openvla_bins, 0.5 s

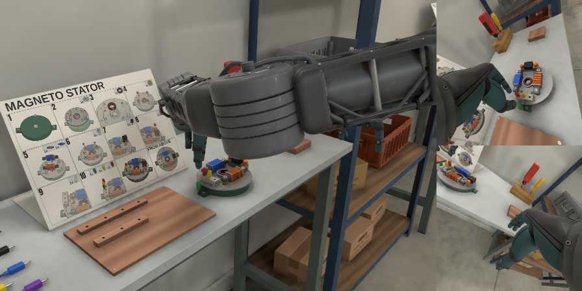R 357 -12 1057, -1 91 41, -64 -32 70, 86, tips 15 -4 125, 24 97 125, 6 98 125, -10 40 66. L -43 33 1000, 2 91 42, -11 42 -90, 10, tips 15 -29 124, 15 -65 125, 6 -43 74, -10 -40 66. Base. Camera 529, 1 -91 -41

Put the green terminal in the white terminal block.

128 128 128 128 128 128 229 128 128 128 128 128 128 128 128 128 128 128 128 125 130 123 129 66 100 26 128 128 128 128 128 128 128 128 128 128 128 128 128 128 128
